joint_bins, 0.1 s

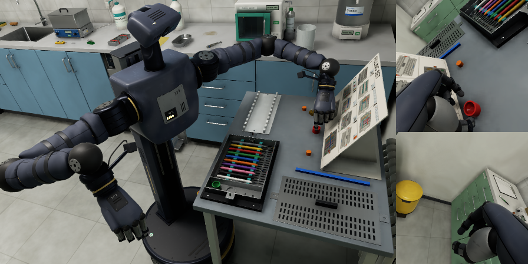R joints 107 88 -83 118 83 -78 31, 459 -401 1083, 0 0 -100, 100 0 0, 5, tips 15 33 124, 16 61 125, 6 44 74, -10 40 66, -21 39 59. L joints 76 80 -80 89 121 -68 -65, 483 423 926, 0 0 -100, -42 91 0, 27, tips 15 -18 124, 15 -75 126, 6 -43 74, -10 -40 66, -21 -39 60. Torso joints 653. Base. Camera 924 -531 1707, -62 48 -61, 68 72 -13

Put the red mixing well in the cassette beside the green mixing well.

128 128 128 128 128 128 128 13 128 128 128 128 128 128 128 128 128 128 128 128 128 128 128 133 128 119 127 130 131 126 72 128 128 128 128 128 128 128 128 128 128 128 128 128 128 128 128 128 128 128
